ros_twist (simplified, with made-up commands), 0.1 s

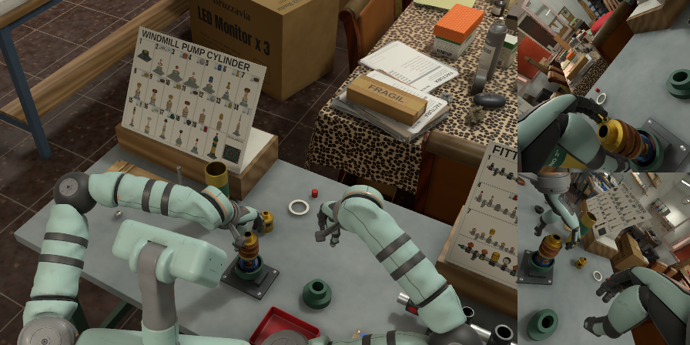R 419 -303 240, 0 0 -100, 94 35 0, 33, tips 13 17 104, 20 62 106, 5 62 105. L 466 -118 156, 0 0 -100, -85 53 0, 62, tips 13 -2 105, 20 -77 105, 5 -76 105. Base. Camera -414 -245 1214, 72 8 -69, 10 -100 -1

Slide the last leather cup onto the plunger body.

right_twist: {linear: {x: 0.000, y: 0.000, z: 0.000}, angular: {x: 0.00, y: 0.00, z: 0.00}}
right_gripper: {position: 0.033}
right_thumb: {thumb_x: 0.000, thumb_y: 0.000, thumb_z: 0.000}
right_index: {index_x: 0.000, index_y: 0.000, index_z: 0.000}
right_middle: {middle_x: 0.000, middle_y: 0.000, middle_z: 0.000}
left_twist: {linear: {x: 0.000, y: -0.001, z: 0.047}, angular: {x: 0.00, y: 0.00, z: 0.00}}
left_gripper: {position: 0.061}
left_thumb: {thumb_x: 0.000, thumb_y: 0.000, thumb_z: 0.000}
left_index: {index_x: 0.000, index_y: 0.000, index_z: 0.000}
left_middle: {middle_x: 0.000, middle_y: 0.000, middle_z: 0.000}
cmd_vel: {linear: {x: 0.000, y: 0.000}, angular: {z: 0.00}}
